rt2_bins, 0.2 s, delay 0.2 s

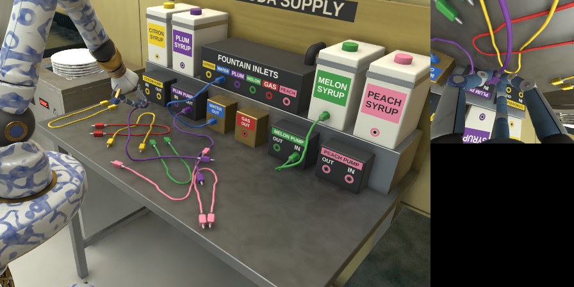R 533 137 104, 52 3 -85, 0 100 4, 8, tips 0 -26 146, 5 1 146, -5 1 147. Base. Camera -226 -868 648, 66 57 -49, 67 -74 4

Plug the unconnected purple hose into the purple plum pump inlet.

0 156 130 114 128 128 128 202 128 128 128 128 128 128 128 128 128 128 128 128
